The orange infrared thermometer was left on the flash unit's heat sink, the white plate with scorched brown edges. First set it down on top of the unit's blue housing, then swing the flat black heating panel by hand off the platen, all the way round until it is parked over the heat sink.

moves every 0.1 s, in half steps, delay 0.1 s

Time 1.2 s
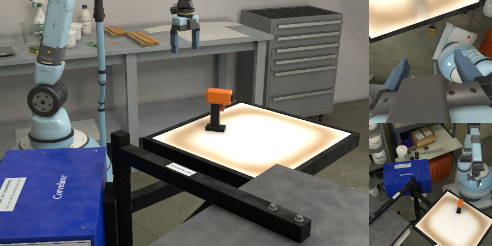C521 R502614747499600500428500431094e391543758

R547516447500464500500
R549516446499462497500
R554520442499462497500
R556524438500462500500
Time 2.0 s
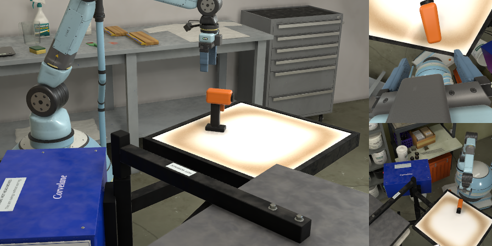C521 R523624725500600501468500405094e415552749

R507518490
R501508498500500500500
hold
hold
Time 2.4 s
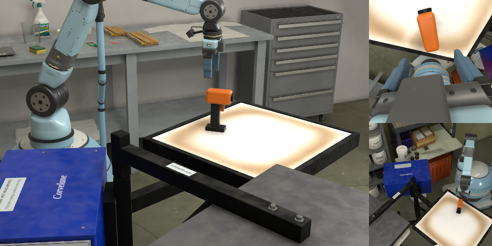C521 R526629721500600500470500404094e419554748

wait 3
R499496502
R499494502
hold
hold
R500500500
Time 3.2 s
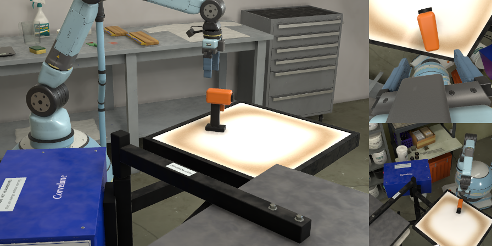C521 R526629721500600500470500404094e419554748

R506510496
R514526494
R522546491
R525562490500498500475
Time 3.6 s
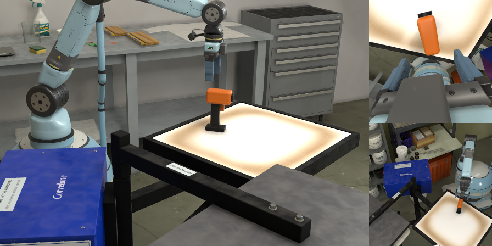C521 R527632721500600500470500404094e421555747

R522574491
R513574496
R505564498
R502552501
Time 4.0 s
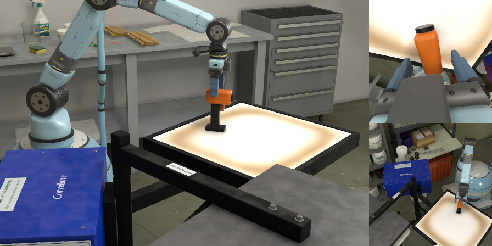C521 R532648719500600500471500404078e427559745

R499538502
R499524502
R498510499
R500502500
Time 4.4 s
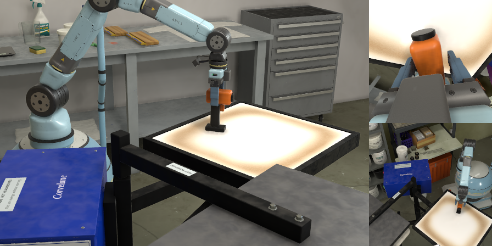C521 R531656719500600500471500404069e429561744

hold
hold
R499496502500500500472
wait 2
R500498500
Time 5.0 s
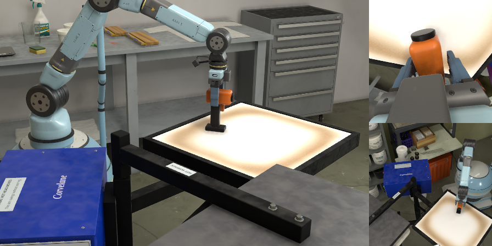C521 R531656719500600500471500404062e430561744

hold
hold
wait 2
R500486500500500500492
R500466500
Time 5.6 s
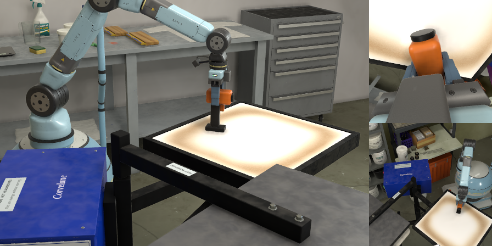C521 R531656719500600500471500404046e430561744

R493438496498502499500
R478416487
R457412470500504500500
R436426450500506500500
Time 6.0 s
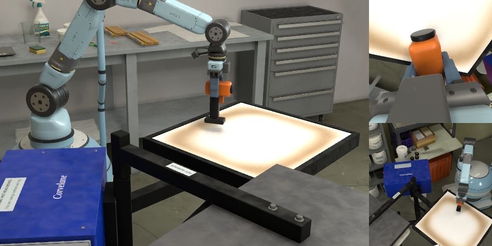C521 R530645717500600500470500404046e425558744

R420450437500508500500
R411468433500510500500
R407484431500510500500
R405492430500510500500
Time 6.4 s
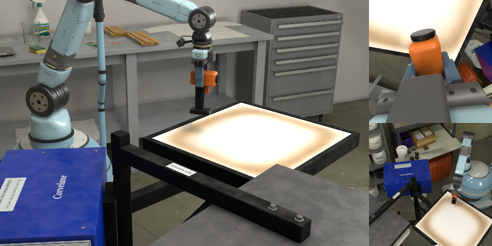C521 R514634705500600500465500406046e412551743

R406494428500510500500e450480502
R408496429500510500500
R409496432499510502500
R406496428499512502500
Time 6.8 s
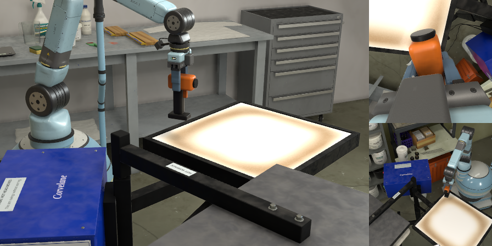C521 R497634692501600500459500409046e400547743

R408494429500512500500
R406494428500512500500
R407496431500512500500
R406496428499512502500
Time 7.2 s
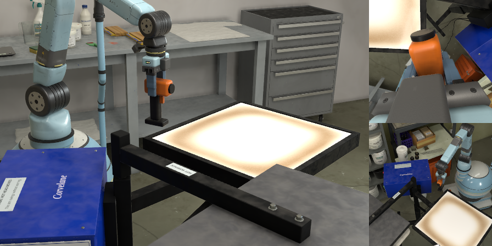C521 R475634675500600500451500413046e391545742

R407494431499510502500
R408496429500510500500
R408496429500512500500
R406496428500512500500
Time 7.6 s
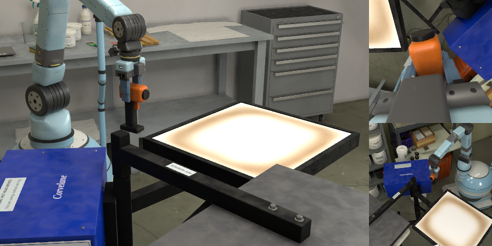C521 R458634662500600500445500417046e386544740

R407496431499510502500
R405496430499510502500
R407496431500510500500
R406496428498510499500
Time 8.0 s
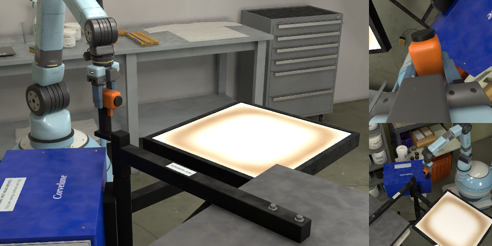C521 R436634645500600500438500422046e383544737

R408502429498508499500
R408510429499508502500e508510466
R417520438499506502500e513512462
R434532449500504500500
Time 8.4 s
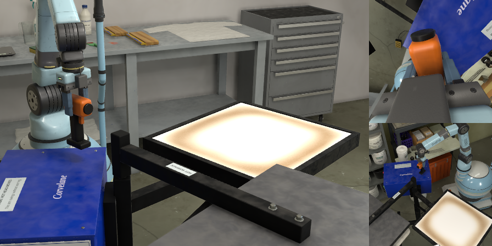C521 R416635629500600500433500426046e382545731

R453538465
R475536483
R493522496
R499508502
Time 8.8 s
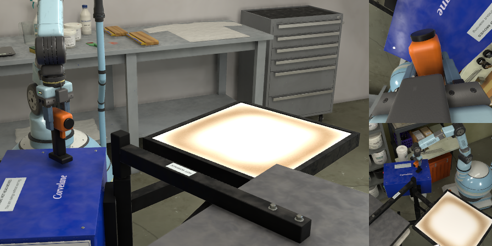C521 R406642621500600500431501427046e384547724

R499500502
hold
hold
hold
R502500501
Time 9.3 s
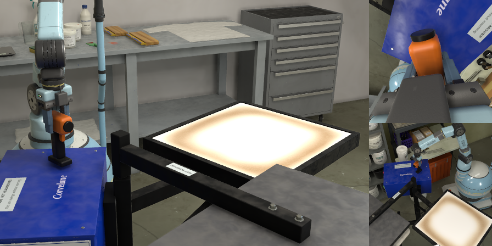C521 R406644621500600500431500427046e384547724

R502506501
R499508502
R499508502
R499508502
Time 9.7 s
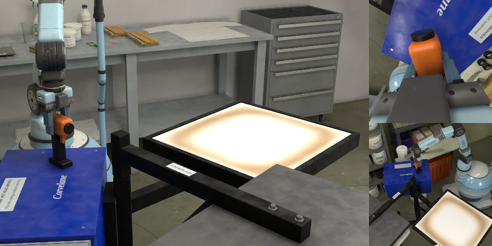C521 R406646621500600500431500427046e385548723

R500496500
hold
hold
hold
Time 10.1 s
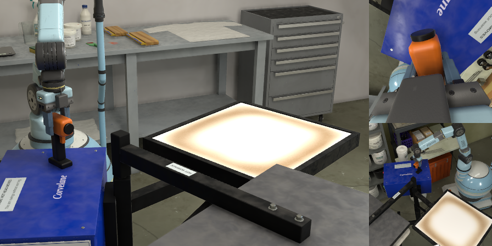C521 R406646621500600500431500427046e385548723

hold
hold
R499498502500500500522
hold
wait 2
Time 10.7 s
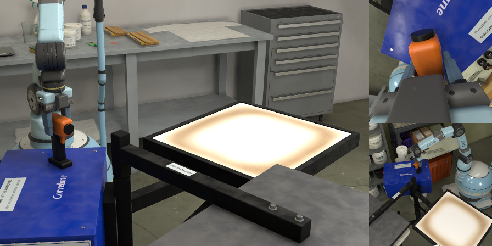C521 R406646621500600501431500427056e385548723

hold
hold
R500496500500500500526
R500480500
R502462501
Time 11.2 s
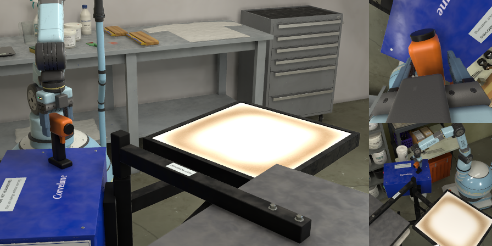C521 R406646621500600500431500427068e385548723

R510436498
R522420491
R545420478498500499500
R569436465496500498500
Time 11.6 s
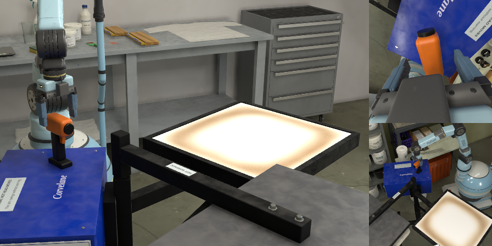C521 R408635620500600500431500427094e384547725

R590460455496500496500
R598480451493500492500
R602492448491500491500
R602498448489500490500
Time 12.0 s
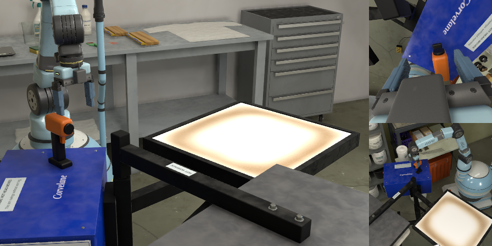C521 R425625611503600497431500427094e390550718

R602502448488500487500
R600502447488500487500
R602500448487500487500e547534463
R602500448487500487500
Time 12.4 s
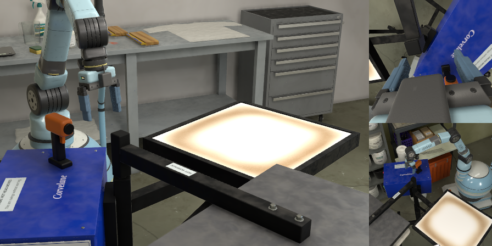C521 R446626600511599490431500427094e399557709

R600500447487500487500
R600504447488500487500
R600506447488498487500
R596510447490500488500
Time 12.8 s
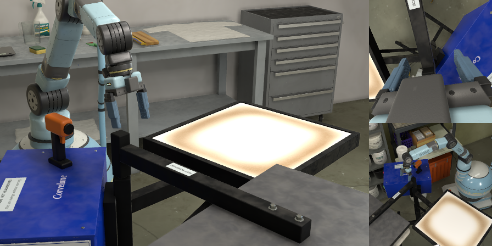C521 R468627589519596482431500427094e409565701

R585516451491500491500
R571520457493500492500
R550520467494500495500
R531518478496500496500
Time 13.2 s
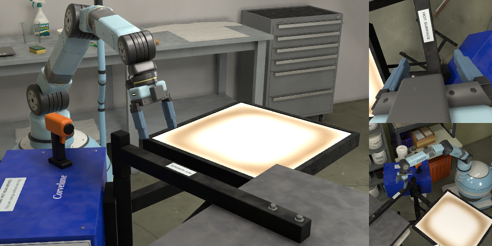C521 R484630580525594477431500427094e418577691

R516508490
hold
hold
hold
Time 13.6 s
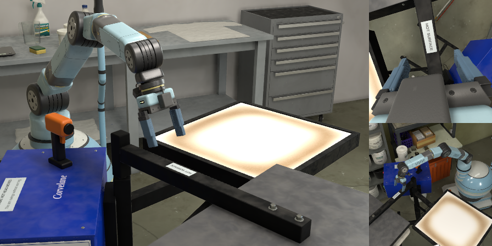C521 R490633575527593474431500427094e420581688

hold
R509508491498500499500
R521522479497500496500
R538544465494500495500
R547556454491500491476
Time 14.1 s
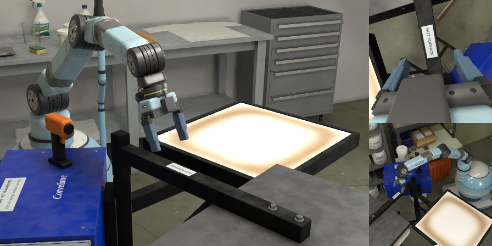C521 R493637572529592473431500427094e421583686

R555566449489500490500
R551570447489500490500
R546566458491500491500
R534560468495500493500
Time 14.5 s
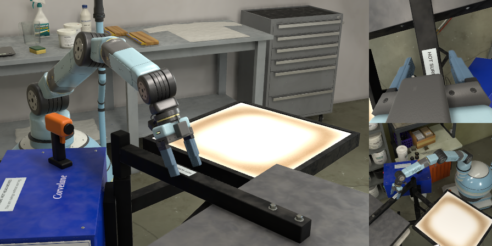C521 R504651562534588467432499427070e427596678

R522544482
R512530490
R504512497
R500502500
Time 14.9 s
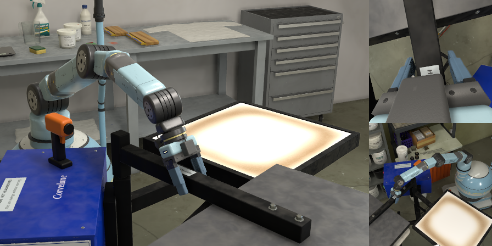C521 R508660558536587466432500427070e429605673

hold
R499496502500500500466
hold
hold
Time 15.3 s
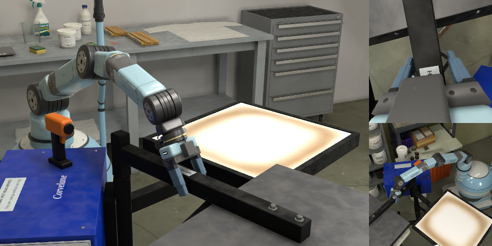C521 R509661558536587466432500427068e429605673

hold
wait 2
R499496502
R505496507500496500500
R513496515500492500500
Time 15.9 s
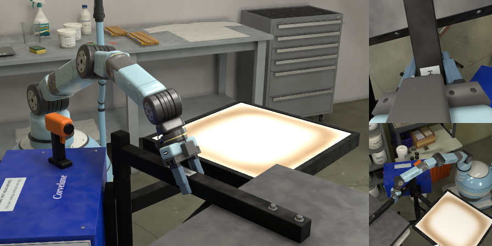C521 R509661558537587466432500427048e429605673

R521496526500488500500
R529496535500484500500
R538496548500478500500e512488517
R548498560500472500500
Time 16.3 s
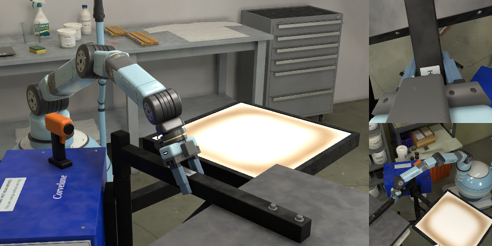C521 R509661558537586466433500426048e429604673

R555496573500470500500
R562496582500468500500
R565496593501466498500
R563496597503468499500
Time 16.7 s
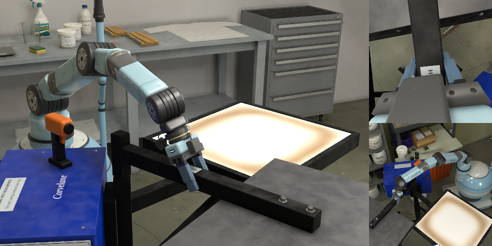C521 R514661565541587471445499417050e430603675

R558496598503468499500
R550496597503470499500
R544498596502470501500
R537498595502470501500
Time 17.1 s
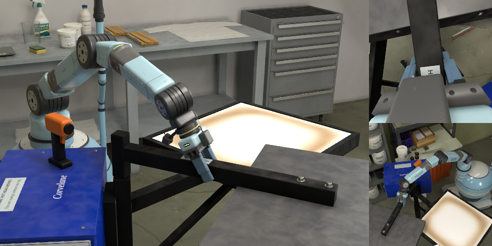C521 R522661579547586481464499407049e429597679

R531498598502468501500
R526498605504466502500
R521498614504464502500
R517498623504460502500
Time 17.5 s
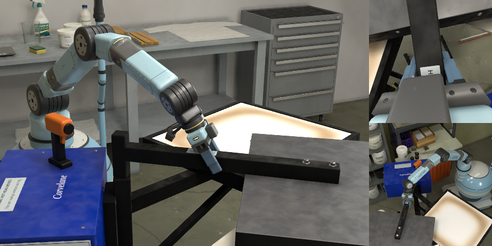C521 R527661594550586490484498401049e427591683

R510498632504458502500
R501498637503456504500
R492498637503456504500
R483498632503458504500e478454536
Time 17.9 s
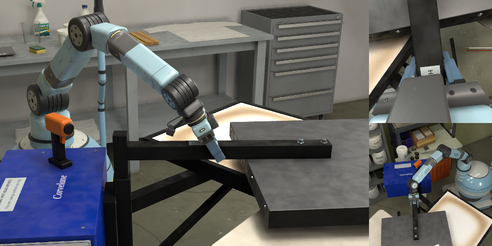C521 R528661611551586502508498400049e422583687

R473498625503460504500
R465498619503460504500
R459498614503460504500
R452498608503460504500
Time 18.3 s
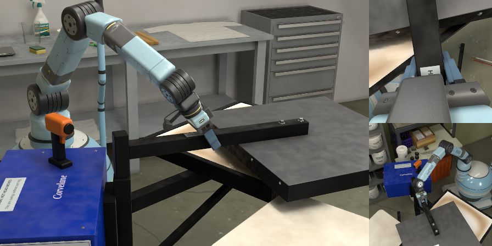C521 R523661635547586519539498408049e416574693

R448498599503464504500
R449498588501468503500
R452498572500472504500
R460500558501478503500
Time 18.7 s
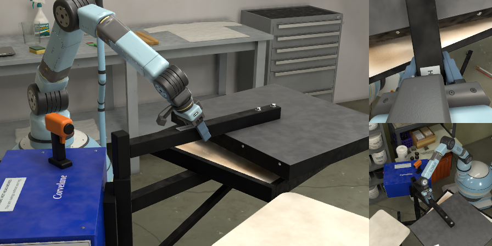C521 R515661651541586529560499420049e409568697

R468498542501484503500
R474500534501488503500
R479500528501490503500
R480500526501492503500
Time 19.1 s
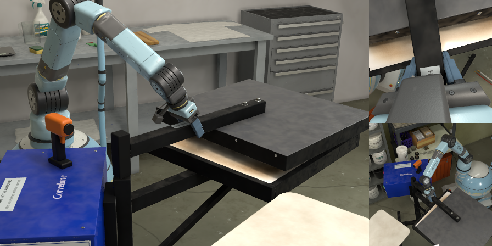C521 R510661657538586533567499426049e406565699

R480500526501490503500
R478500527
R481500524499492502500
R483500521
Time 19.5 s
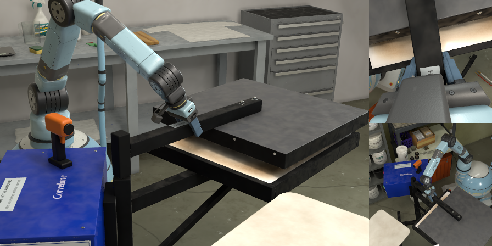C521 R508661659536586535569499428049e405564699

hold
hold
R496500509500500500513
R501500503500502500519
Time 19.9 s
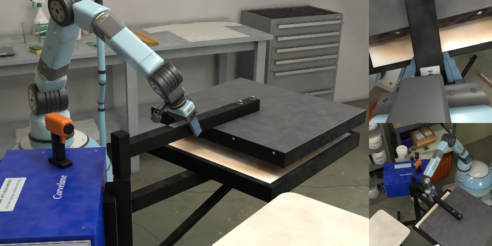C521 R508661659536587535570499429049e405564700

hold
R503496499
R502496501
R500494500500500500526
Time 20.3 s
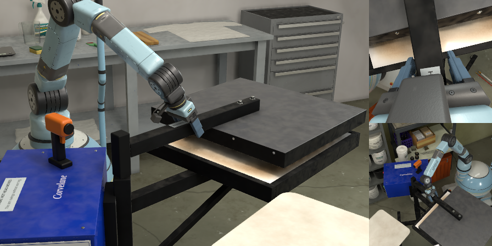C521 R508661660536587535569500428068e405564699

R494480495
R486462488e494490513
R477440479
R471422474
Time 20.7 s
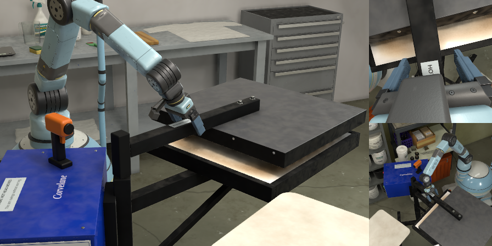C521 R506656658536587535569500428094e404563700

R463414466
R466418470
R472432475
R481450484
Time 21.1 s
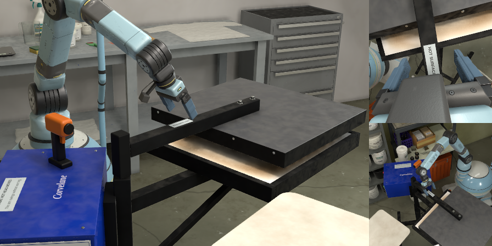C521 R500641652536587534569500428094e399560703

R488474492
R495490497
hold
hold
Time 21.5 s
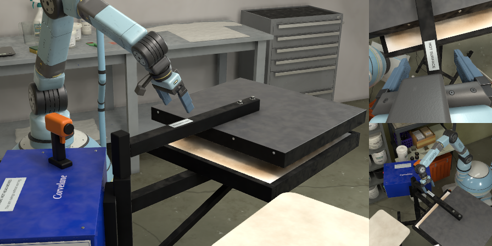C521 R497635649536587535569500428094e397559704

hold
hold
hold
hold
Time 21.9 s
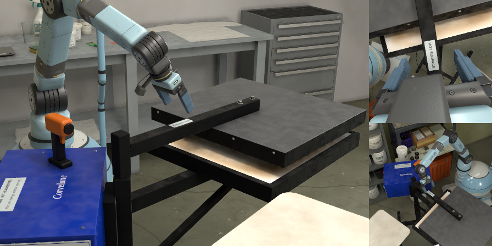C521 R497635649536587535569500428094e397559703

R499496502
hold
hold
hold
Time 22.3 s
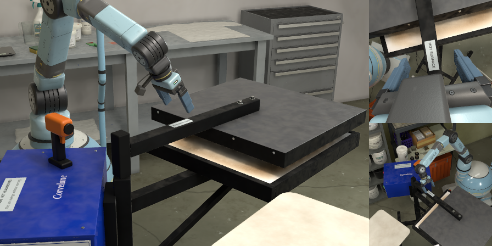C521 R497635649536587535569500428094e397559703

hold
hold
hold
hold
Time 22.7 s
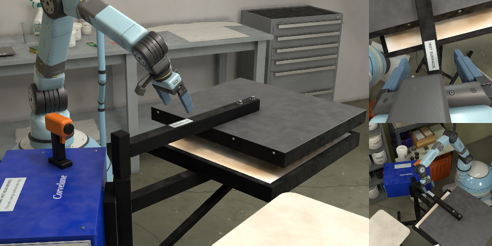C521 R497635649536587535569500428094e397559703

hold
hold
hold
hold
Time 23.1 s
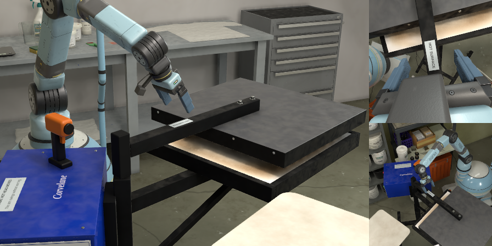C521 R497635649536587535569500428094e397559703

done
